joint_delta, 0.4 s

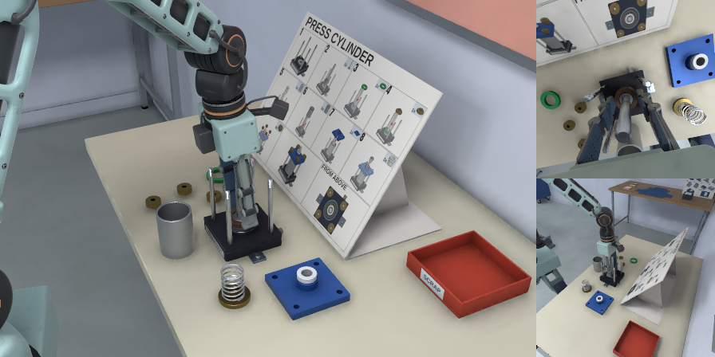R joints -36 21 6 110 -7 44 34, 394 302 864, 10 2 -99, 22 -98 0, 48. Torso joints 246. Base. Camera 256 -566 1474, 17 83 -54, 98 -21 -1

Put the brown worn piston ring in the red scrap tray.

R503476503484506540493491 B500500500
